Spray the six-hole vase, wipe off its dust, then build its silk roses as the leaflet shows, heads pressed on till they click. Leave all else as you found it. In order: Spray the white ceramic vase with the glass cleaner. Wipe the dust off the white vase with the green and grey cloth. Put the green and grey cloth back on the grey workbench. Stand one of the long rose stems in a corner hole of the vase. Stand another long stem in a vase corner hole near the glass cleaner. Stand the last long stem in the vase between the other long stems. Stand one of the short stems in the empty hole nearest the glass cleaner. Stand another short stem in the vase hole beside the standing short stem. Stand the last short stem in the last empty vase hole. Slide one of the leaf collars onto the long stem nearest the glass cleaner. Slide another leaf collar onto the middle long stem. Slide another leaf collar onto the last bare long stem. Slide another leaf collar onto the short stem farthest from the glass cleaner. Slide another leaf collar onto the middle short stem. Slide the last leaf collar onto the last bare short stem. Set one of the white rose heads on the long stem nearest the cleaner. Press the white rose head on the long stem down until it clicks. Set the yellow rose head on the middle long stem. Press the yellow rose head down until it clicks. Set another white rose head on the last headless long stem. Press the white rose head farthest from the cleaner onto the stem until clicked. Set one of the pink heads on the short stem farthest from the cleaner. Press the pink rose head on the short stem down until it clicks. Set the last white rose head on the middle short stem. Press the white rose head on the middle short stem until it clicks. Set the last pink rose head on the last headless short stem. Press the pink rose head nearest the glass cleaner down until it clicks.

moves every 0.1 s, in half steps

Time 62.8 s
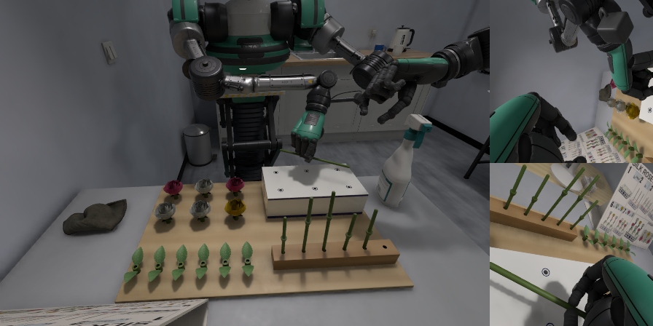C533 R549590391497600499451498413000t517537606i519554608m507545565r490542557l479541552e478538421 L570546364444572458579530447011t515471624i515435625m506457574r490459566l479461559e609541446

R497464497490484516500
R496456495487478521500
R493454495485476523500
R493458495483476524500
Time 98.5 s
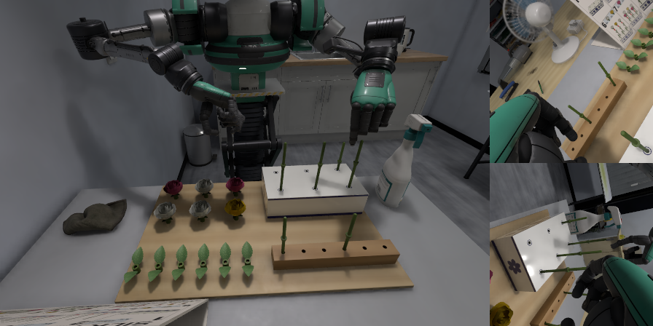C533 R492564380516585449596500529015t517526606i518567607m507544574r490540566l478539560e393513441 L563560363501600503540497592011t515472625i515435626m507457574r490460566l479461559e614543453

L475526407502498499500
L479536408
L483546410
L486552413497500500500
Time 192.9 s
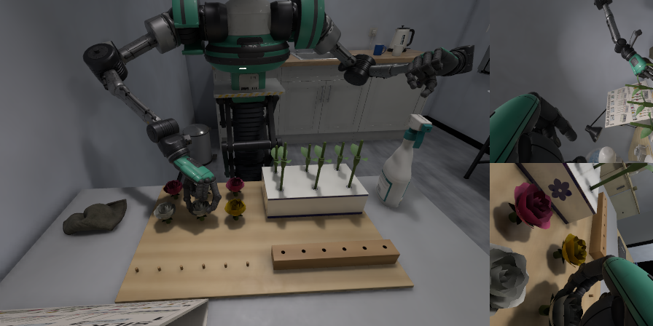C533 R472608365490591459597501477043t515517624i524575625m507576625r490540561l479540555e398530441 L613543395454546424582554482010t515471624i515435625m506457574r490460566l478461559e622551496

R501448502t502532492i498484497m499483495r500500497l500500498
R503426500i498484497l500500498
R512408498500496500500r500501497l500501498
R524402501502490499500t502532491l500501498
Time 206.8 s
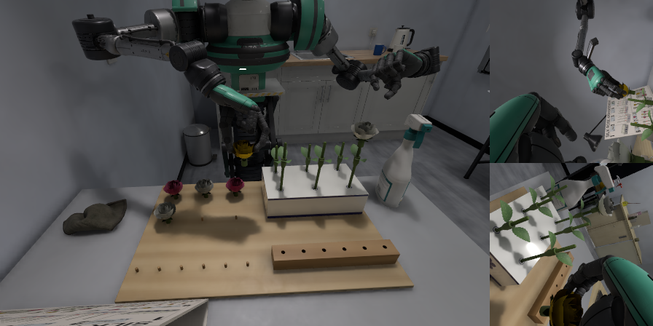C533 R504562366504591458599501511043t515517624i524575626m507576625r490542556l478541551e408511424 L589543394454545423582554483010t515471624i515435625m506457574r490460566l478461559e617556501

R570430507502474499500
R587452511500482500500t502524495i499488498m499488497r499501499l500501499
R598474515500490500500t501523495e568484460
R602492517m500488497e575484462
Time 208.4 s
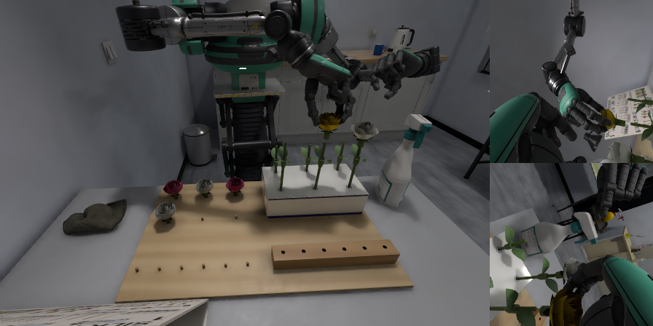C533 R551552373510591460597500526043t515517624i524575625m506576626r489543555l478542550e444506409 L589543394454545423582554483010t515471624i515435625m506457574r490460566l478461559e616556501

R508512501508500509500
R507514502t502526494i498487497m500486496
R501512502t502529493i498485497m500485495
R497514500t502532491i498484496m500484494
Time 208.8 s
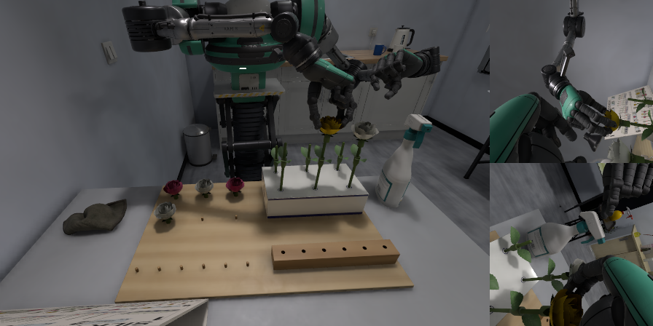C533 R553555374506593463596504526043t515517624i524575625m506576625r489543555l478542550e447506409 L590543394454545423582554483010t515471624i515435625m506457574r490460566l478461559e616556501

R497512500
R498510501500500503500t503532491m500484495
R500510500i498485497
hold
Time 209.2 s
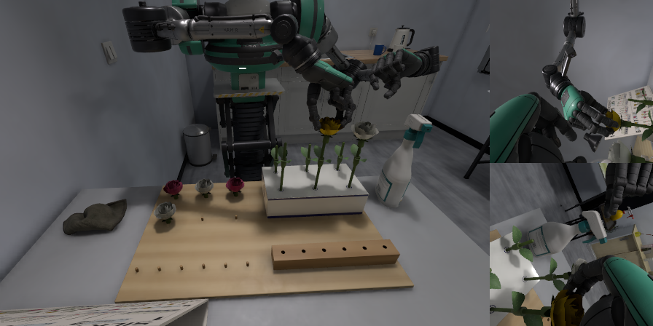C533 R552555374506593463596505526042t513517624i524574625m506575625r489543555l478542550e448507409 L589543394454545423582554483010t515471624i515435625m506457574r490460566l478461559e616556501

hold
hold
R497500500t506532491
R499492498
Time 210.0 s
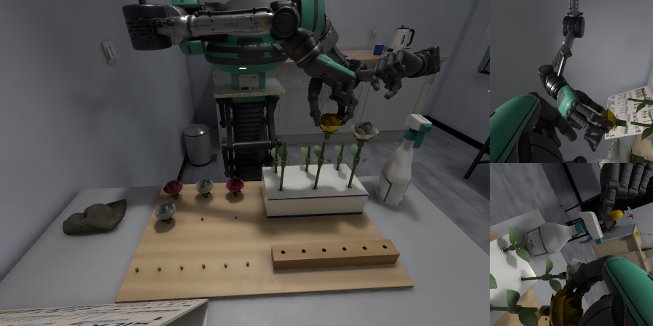C533 R552552374505593463596505526043t516517624i524575626m506576625r489543555l478542550e448505409 L590543394454545423582554483010t515471624i515435625m506457574r490460566l478461559e617556501

hold
R500498500t501524495
R500500500t501529493i498485497m500485496
R498504504t502532491i498483496m500484495
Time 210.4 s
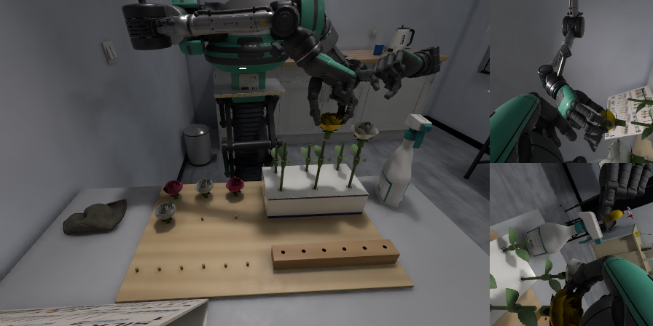C533 R552552373505593463596505526043t516517624i524575626m506576625r489543555l478542550e448505409 L589543394454545423582554483010t515471624i515435625m506457574r490460566l478461559e616556501

R496508508
R498512507
R500514503t502532491e496500501
R500514500
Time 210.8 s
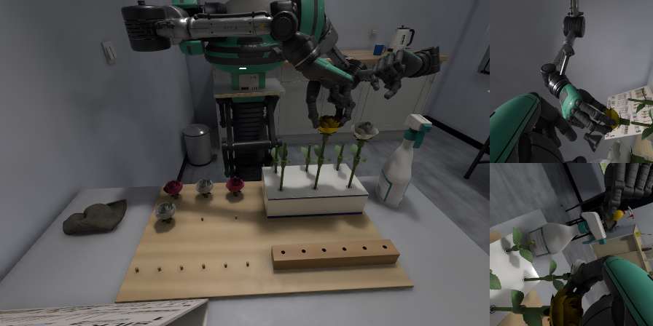C533 R552554375505593463596505526043t515517624i524575625m506575625r489543555l478542550e447506409 L589543394454545423582554483010t515471624i515435625m506457574r490460566l478461559e617556501

R500512500
Rt501524495i498488498m500488497
Rt501522495i498489498
Rt502526494i498487497m500487496
R500502500t502523495i498488498m500488497
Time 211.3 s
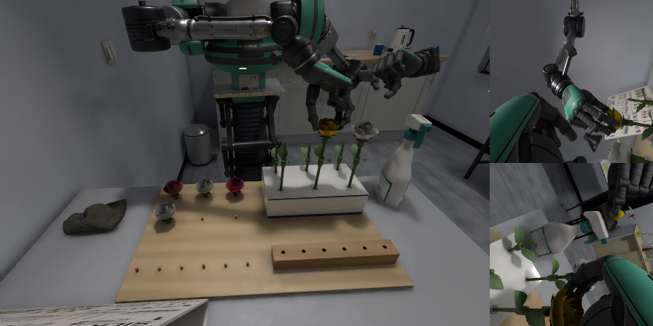C533 R552556375505593463596505526043t515517624i524575625m506576625r489543555l478542550e447506409 L589543394454545423582554483010t515471624i515435625m506457574r490460566l478461559e617556501

R500504500t502526494i498487497m500487496
R500512500t502529493i498486497m500485496
R498518501t503532491i498484496m500484495
R497516500
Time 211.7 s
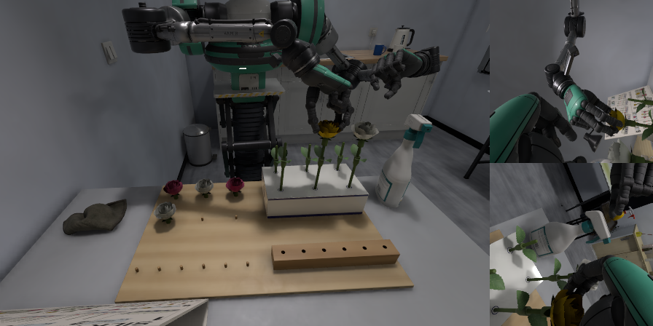C533 R552558375506593463596505526042t513517624i524574625m506575625r489543555l478542550e447507409 L589543394454545423582554483010t515471624i515435625m506457574r490460566l478461559e617556501

hold
R499508498
hold
Rt503524495i498488498m500488497
R500504500t501508499i499496499m500496499
R500500500503500500500t500499500i500501500m500501500
R499498498508500501500t500499500i500501500
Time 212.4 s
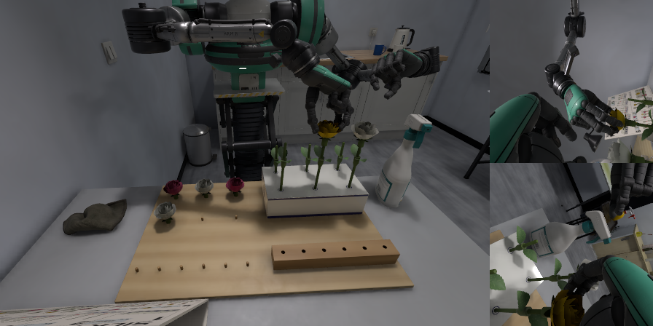C533 R552558375505593463596505526044t513516624i523575625m506576625r489543555l478542550e447507409 L589543394454545423582554483010t515471624i515435625m506457574r490460566l478461559e617556501

R499496496515500503500t500499500i500502500m500502500
R498492494524498504500t500499500i500502500m500502500
R498488491529498504500t501496500i500505500m500505500r500499501l500499501
R498486491532498505500r501497503l501497503
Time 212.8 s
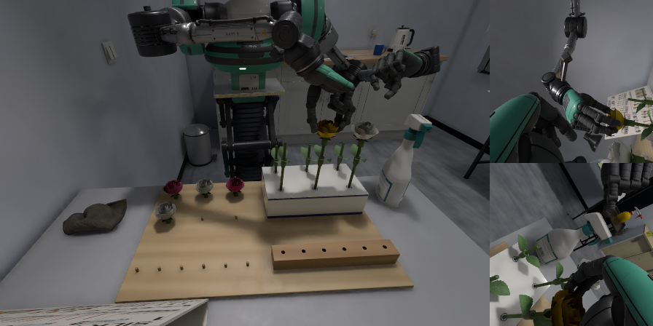C533 R551556374503598479596503528050t513514624i524578625m506579625r489543555l478542551e451509409 L589543394454545423582554483010t515471624i515435625m506457574r490460566l478461559e617556501

R496486493534498506500t501498500m500502500r500499505l500498504
R496490493529498504500t501500500r500499504l501498506
R498492494520498502500r500499507
R499496498510500502500r500499505l501500503
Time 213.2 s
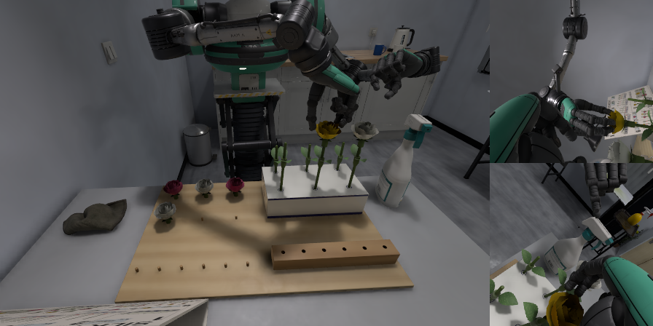C533 R551554373500600500596500530054t514512624i524581625m506581625r490541561l478539556e459510409 L590543394454545423582554483010t515471624i515435625m506457574r490460566l478461559e617556501

R498498501r500500504l501500502
Rr500500502l500500502
hold
Rr500500501l500500501
Rt500505500i500495500m500495500
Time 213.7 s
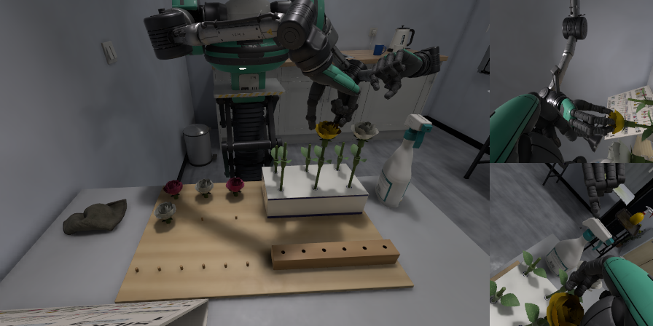C533 R551554374499600501596500529054t515512624i524581625m506581625r490540566l478539559e460510409 L589543394454545423582554483010t515471624i515435625m506457574r490460566l478461559e617556501

hold
Rt500505500i500495500m500495500
Rt500504500i500495500m500495500
Rt500504500i500495500m500495500
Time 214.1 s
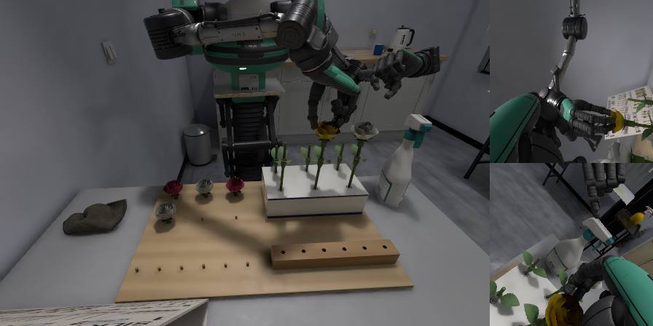C533 R551554374499600501596500529041t515518624i523574625m506574625r490540566l478539559e460510409 L589543394454545423582554483010t515471624i515435625m506457574r490460566l478461559e617556501

Rt500504500i500497500
Rt501500500i501500500m500499500
Rt501514498i500494499m500494498r500500499l501500499
Rt502526493i499488497m500487495r500500497l501500497
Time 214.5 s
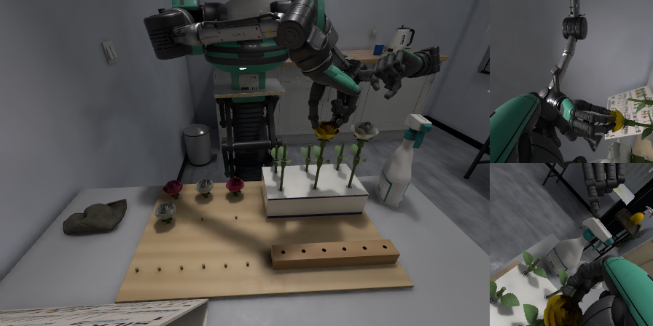C533 R551554374499600501596500529035t515521624i524570625m506573625r490540566l479539559e460510409 L589543394454545423582554483010t515471624i515435625m506457574r490460566l478461559e617556501

Rt502530491i498486497m500485495
R500502500t501522494i499491498m500487496r500500497
R500514500500500500500t501512497i499496499m500490497r500500497l501500498e496498501
R499524498t501500500i500502500m500495499l501501498e497504500
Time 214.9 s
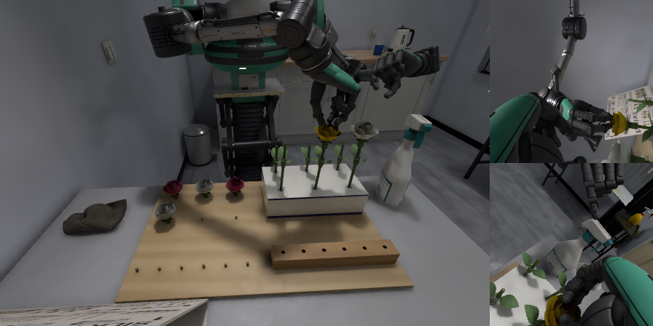C533 R551554374500600500596500529015t515535621i523561623m506568624r490540562l479539556e459509409 L589543395454545423582554483010t515471624i515435625m506457574r490460566l478461559e617556501

R497524497t500493502i500506502m500498500r500500497l500500498
R499526498l500500498
R499524498t500495502i501504501m500499501r500501498l500501498
Rt500497501l500501499
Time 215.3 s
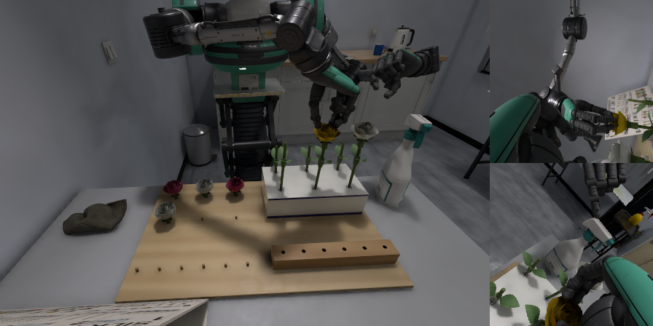C533 R551555374500600500596500529028t516526623i523567625m507570625r490540559l479540553e459510409 L589543395454545423582554483010t515471624i515435625m506457574r490460566l478461559e617556501

Rt500497501i500502500m500499500r500502500l500501501
Rr500501502l500500502
Rt499498501i500502501m500499500l500499502
Rr500499503l500499502
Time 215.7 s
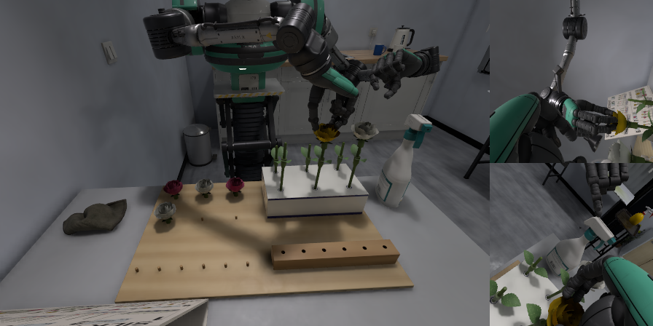C533 R551556374500600500596500529033t516522624i523569625m507572625r490542561l478540555e459510409 L589543394454545423582554483010t515471624i515435625m506457574r490460566l478461559e617556501

Rt499500500l501499502
Rt499500500m500499500r500499502
R500506497l500500501 L480500498
R500498500t500501500m500500501r500501499l499500499 L435500496
R500486500t500499500i500501500m500501500r500501499 L401502496e488508507
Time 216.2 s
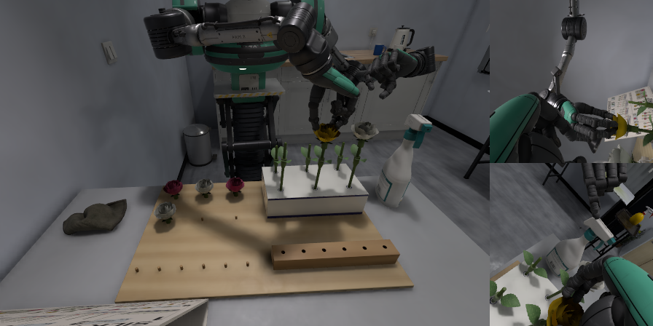C533 R551555374500600501596500529035t516521624i524570626m507572625r490541563l478539557e459510409 L584543394454545423582554483010t515471624i515435625m506457574r490460566l478461559e616557501

R499468498t500498500i500502500m500502500 L389500498e492506506
R483458498t500496500i500505500m500504499 L408498501e496504501
R450462499t500491500i500511500m500509500r500500502l501500502 L453498502
R418470500t499486500i500515500m500514500 L486498501
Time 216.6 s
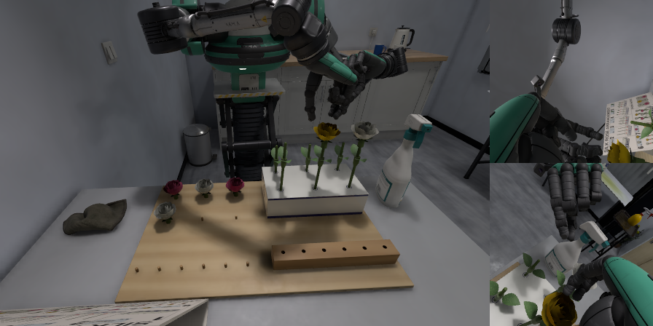C533 R546548374500600500596500529043t516518624i524575626m507576625r491541562l478539556e455507409 L566543394454545423583554483010t515471624i515435625m506457574r490460566l478461559e615558502

R400484502t499487500i500513499m500512500l501499502e407496507
R390494502r499500502l500500502e405500513
R389496503t500497500i500503500l500500502e406502521 L500500500
R390500505r500499501
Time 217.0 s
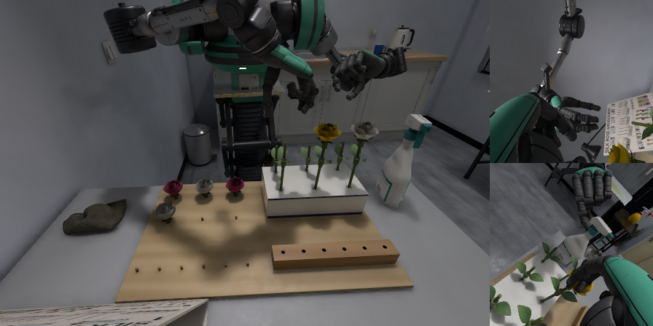C533 R527546374500600500596500529067t515505624i524588625m507588625r490541565l479539558e434507411 L565543394454545423582554483010t515471624i515435625m506457574r490460566l478461559e614558502

R391506506500502500500r500499501
R395516511497506500500
R404540519491510502500e408514552
R416562527486516501500e409516562
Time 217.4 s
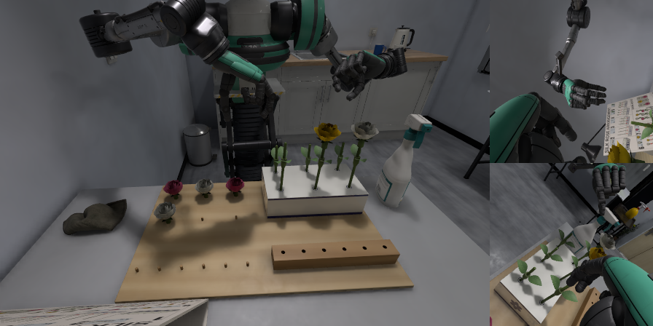C533 R504548375500600498597500526068t515505624i524589626m507588625r490540566l478539560e415510420 L566543394454545423582554483010t515471624i515435625m506457574r490460566l478461559e614558502

R431576533482522500500e414514568
R442586537480526501500
R446588539479526499500
R448588538479524499500
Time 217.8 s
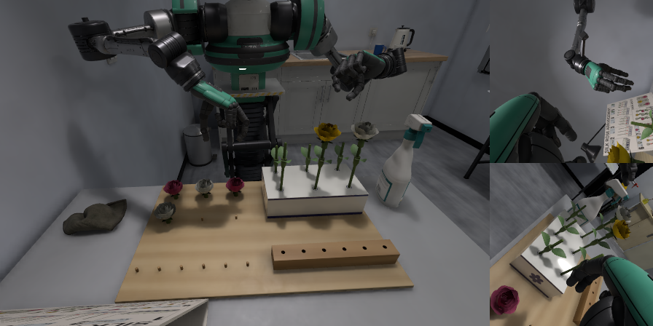C533 R490565382498599484600503509068t515505624i524588626m507588625r490540566l478539560e397513435 L565543394454545423582554483010t515471624i515435625m506457574r490460566l478461559e614558502

R446588539479524499500
R446590539479526499500
R446590539479526499500
R453580534480522501500
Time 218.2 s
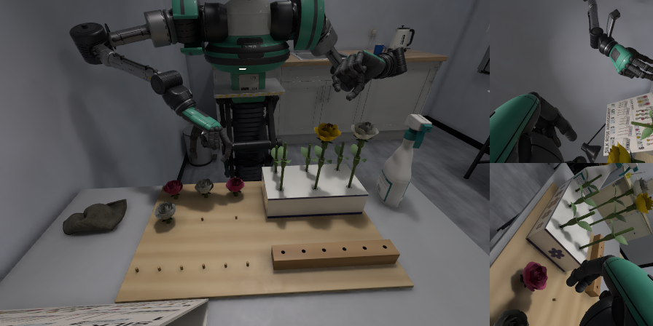C533 R477587390494594467599502487068t515505624i524588626m507588625r490540566l478539560e388516450 L565543394454545423582554483010t515471624i515435625m506457574r490460566l478461559e614558502

R463562528483516501500
R478540518489510499500
R489518506494506499500
R497504500498502501500
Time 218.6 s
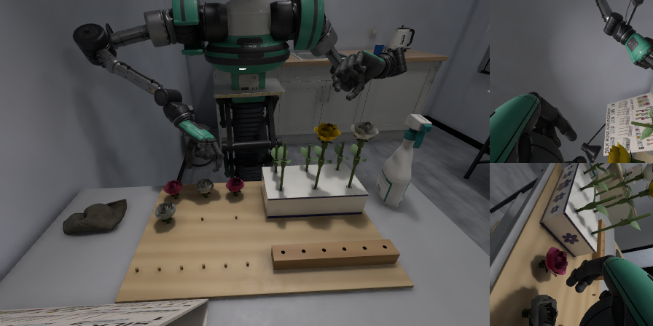C533 R471596394491591460598500478068t515505624i524588626m507588625r490540566l478539560e385518457 L565543394454545423582554483010t515471624i515435625m506457574r490460566l478461559e614558502

hold
hold
R500522490
R501544479498500501500t500504500i500498500m499497500
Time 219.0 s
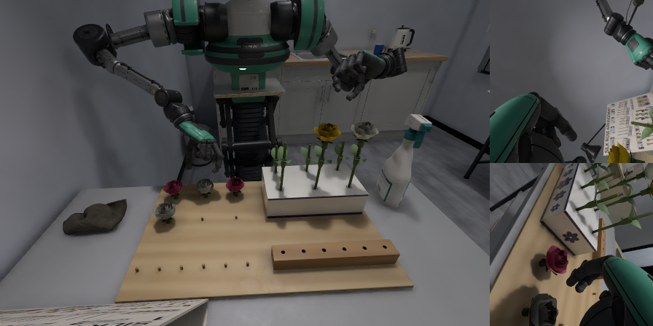C533 R471596393491591460598500478068t515505624i524588626m507588625r490540566l478539560e386519456 L566543394454545423582554483010t515471624i515435625m506457574r490460566l478461559e614558502

R502552480t500506500i500496500m499495500
R500548487t500506500i500496500
R498538494t500505500i500496500m500495500
R499526498t500504500i500496500m500495500
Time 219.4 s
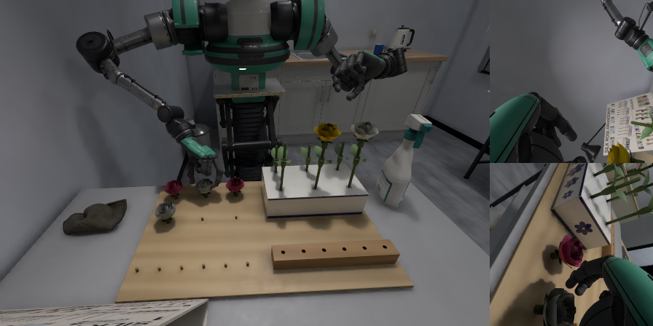C533 R471607390490591459598501478059t515511624i524585626m506584625r490540566l478539560e389524452 L566543393454545423582554483010t515471624i515435625m506457574r490460566l478461559e614558502

Rt500504500i500496500m500495500
R500502500t500504500i500495500m500495500
R500500500t500504500i500495500m500495500
Rt500504500i500495500m500495500
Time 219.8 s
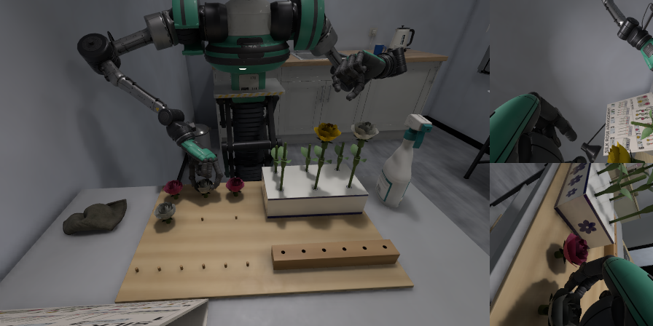C533 R471609390490591459598500478048t515515624i524579626m506578625r490540566l478539560e389524452 L566543394454545423582554483010t515471624i515435625m506457574r490460566l478461559e614558502

Rt500499500i500495500m500501500
Rt500503500i500499500m500499500
Rt500509499i500497499m500497499r500500498l501500498
Rt501515498i499495499m500493499r500500497
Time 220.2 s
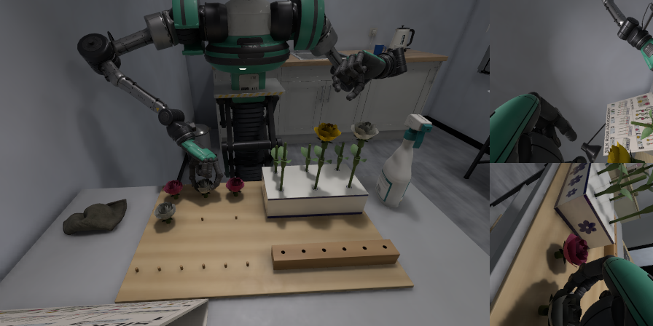C533 R471609390490591459598500478047t515515624i524577626m506577625r490540565l479539559e389524452 L566543394454545423582554483010t515471624i515435625m506457574r490460566l478461559e614558502

Rt501515498i499493499m500493498l501500497
Ri499492499m500492498r500500497
R500498500t501517497i499490499m500490498r500500497l501500497
R500488500t502528493i499485497m500485496
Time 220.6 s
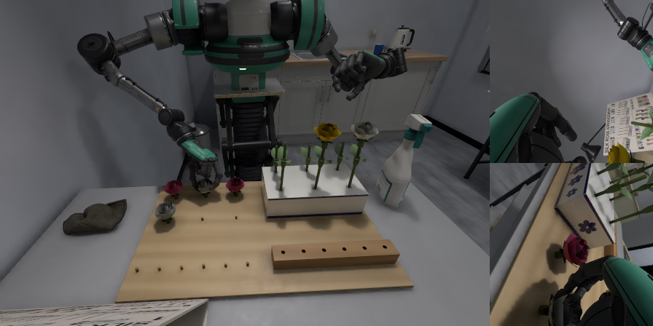C533 R471609390490591459598500478044t515517624i524576625m506576625r490540561l479539555e389524452 L566543394454545423582554483010t515471624i515435625m506457574r490460566l478461559e614558502

R500472500t502531492i499484497m500484496r500500497l500500498
R500446500t502532491i498483496m500483495l500500498
R503422497r500501497l500500498
R514406491501496502500i498484497l500501498
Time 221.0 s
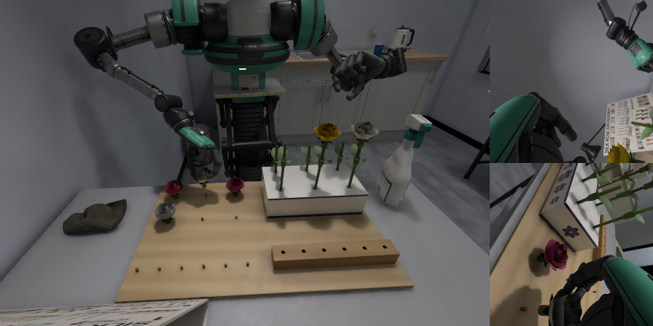C533 R472596389490591459598501478043t515518624i524576625m506576625r490540558l479539553e387520454 L565543394454545423582554483010t515471624i515435625m506457574r490460566l478461559e614558502

R527400483501490502500r500501498e500468487
R546408470500482500500e512476464
R559416459500476500500
R564422455500474500500t503531491r500501499l500501499
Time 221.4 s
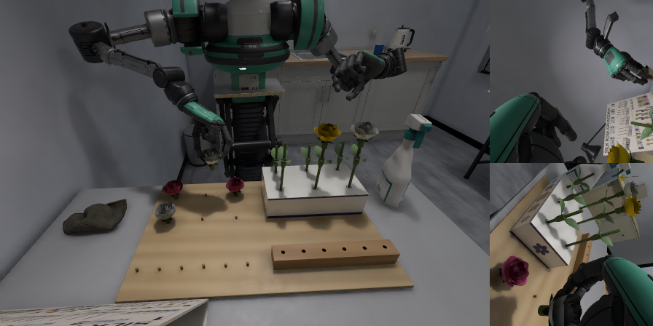C533 R482577383496591458600501492043t515518624i525576625m506576625r490541557l478540552e389515447 L565543394454545423582554483010t515471624i515435625m506457574r490460566l478461559e614558502

R566422454500474500500
R566424454500474500500
R567424455500472500500r499502499l500501500
R569426458500474500500
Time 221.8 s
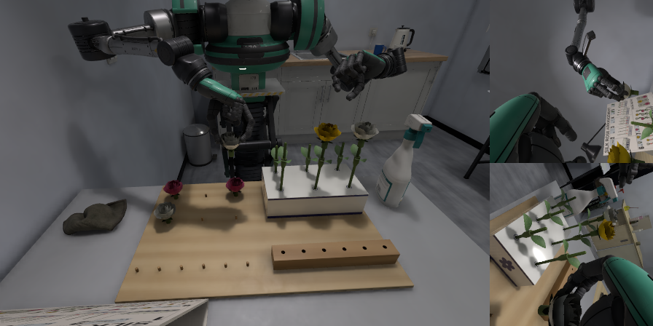C533 R495563374503591458599501510043t515518624i525576625m506576625r490542556l478541551e399513433 L565543394454545423582554483010t515471624i515435625m506457574r490460566l478461559e614558502

R576430466502476499500
R587446480499480498500e570484440
R597466495499486498500e568484447
R597488514e563490456
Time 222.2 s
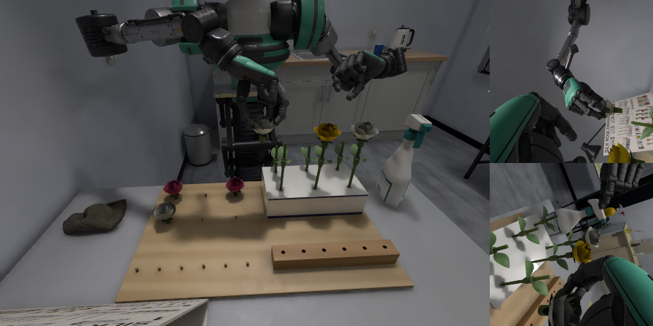C533 R514551370510591459597501525043t515518624i525576625m506576625r490543556l478542551e413509421 L565543393454545423582554483010t515471624i515435625m506457574r490460566l478461559e614558502

R587502524500498500500e557498466
R559502519e538498480
R529502510
R507504505
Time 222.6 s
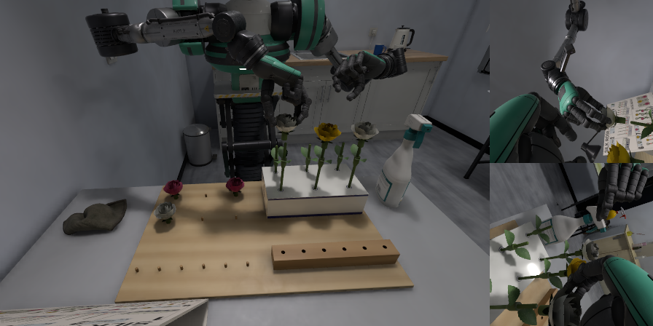C533 R527552374510591460597501526043t515518624i525576625m506576625r490543556l478542551e422509416 L566543394454545423582554483010t515471624i515435625m506457574r490460566l478461559e614558502

hold
hold
R500498500
R501498502
R505498503
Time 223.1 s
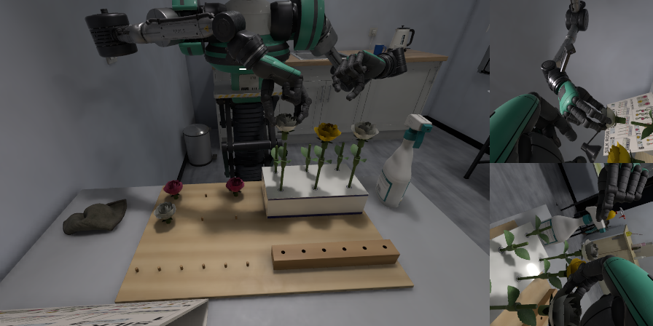C533 R527552374510591460597501526043t515518624i525576625m506576625r490543556l478542551e422509416 L566543394454545423582554483010t515471624i515435625m506457574r490460566l478461559e614558502

R509500505
R507500502
R503500500
hold
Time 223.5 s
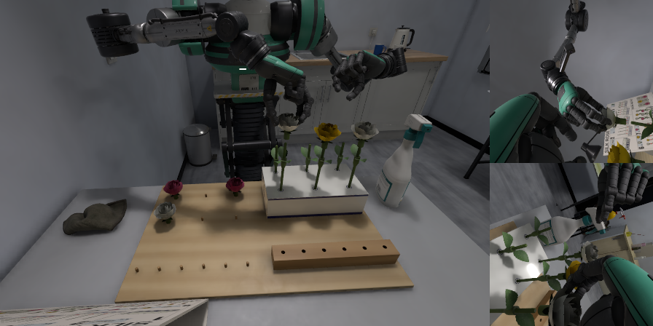C533 R528552374510591459597501526043t515518624i525576625m506576625r490543556l478542551e423509415 L566543394454545423582554483010t515471624i515435625m506457574r490460566l478461559e614558502

hold
R498504501
R497508500
R497512500
